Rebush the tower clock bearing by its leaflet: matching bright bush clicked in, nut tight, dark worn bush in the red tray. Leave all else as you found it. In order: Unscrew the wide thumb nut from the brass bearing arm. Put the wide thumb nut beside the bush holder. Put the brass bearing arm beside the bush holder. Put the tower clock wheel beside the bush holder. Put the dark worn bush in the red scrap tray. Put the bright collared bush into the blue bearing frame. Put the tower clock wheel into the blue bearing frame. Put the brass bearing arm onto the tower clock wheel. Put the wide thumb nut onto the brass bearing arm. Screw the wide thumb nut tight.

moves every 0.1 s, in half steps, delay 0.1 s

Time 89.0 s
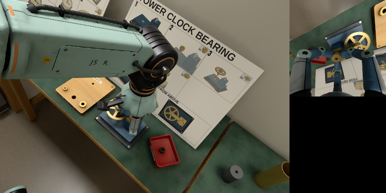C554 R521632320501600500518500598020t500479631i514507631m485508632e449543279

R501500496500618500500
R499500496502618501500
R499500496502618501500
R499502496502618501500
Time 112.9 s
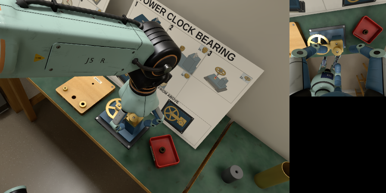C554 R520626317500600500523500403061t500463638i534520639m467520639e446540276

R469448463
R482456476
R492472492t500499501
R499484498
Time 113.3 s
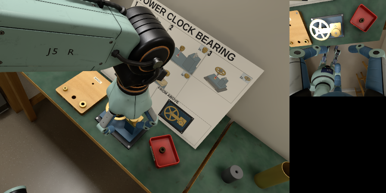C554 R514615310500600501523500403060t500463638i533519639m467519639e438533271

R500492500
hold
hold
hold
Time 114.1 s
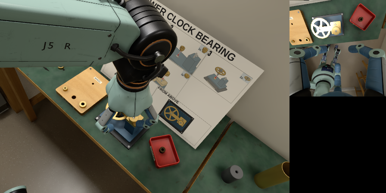C554 R513613310500600500523500403060t500462639i533519639m467519639e438533270

hold
hold
hold
hold
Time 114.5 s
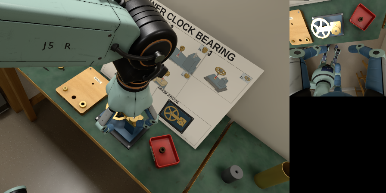C554 R513613310500600500523500403060t500462639i533519639m467519639e438533270

done
